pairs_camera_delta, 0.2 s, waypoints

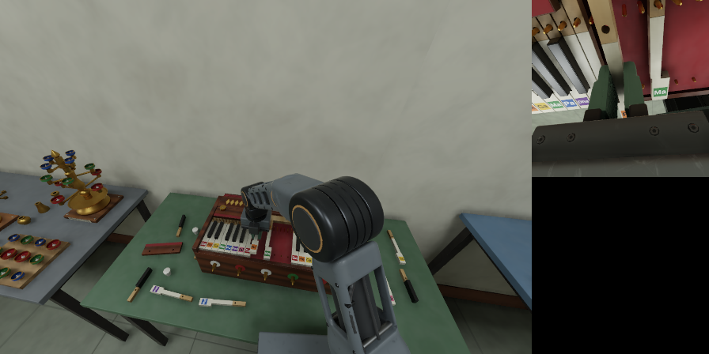R -32 202 707, 0 78 62, 99 11 -13, 11. Base. Camera 792, 0 -79 -62

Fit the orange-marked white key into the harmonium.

position x=+0 y=+1 z=+1 rotation rx=+0.0 ry=+0.1 rz=+0.0 grip=-11 | base forward=+0 left=+0 turn_left=+0.0
